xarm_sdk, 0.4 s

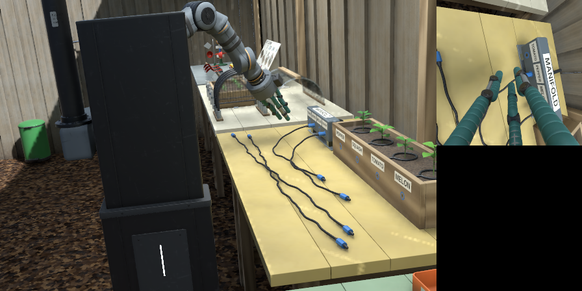R 569 -463 102, 36 -52 -78, 47 -62 63, 30. Base. Camera -1218 -93 526, 96 -6 -28, -9 -99 -9
arm.set_servo_cartesian([569.0, -462.7, 101.8, 141.1, 1.0, 36.0])
arm.set_gripper_position(199)
base.move(0.0, 0.0, 0.0)

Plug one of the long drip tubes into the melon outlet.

arm.set_servo_cartesian([575.7, -423.1, 97.8, 142.3, -0.5, 53.0])
